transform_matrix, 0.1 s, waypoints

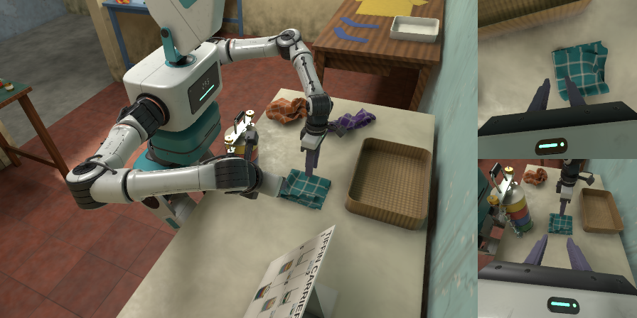R 467 -256 228, 8 70 -71, 99 -11 0, 50. L 516 18 43, 0 -1 -100, -11 -99 1, 39. Base. Camera 661 -837 855, -33 67 -66, 92 39 -6
right matrix: 0.078 0.993 0.084 0.467 0.705 -0.114 0.700 -0.256 0.705 0.005 -0.709 0.228; gripper: 0.050
left matrix: 0.994 -0.113 0.002 0.516 -0.113 -0.994 -0.014 0.018 0.004 0.014 -1.000 0.043; gripper: 0.039
base: 0.000 0.000 0.000

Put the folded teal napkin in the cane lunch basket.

right matrix: 0.078 0.994 0.079 0.467 0.715 -0.111 0.691 -0.256 0.695 0.002 -0.719 0.228
left matrix: 0.995 -0.100 0.003 0.516 -0.100 -0.995 0.001 0.015 0.003 -0.001 -1.000 0.028
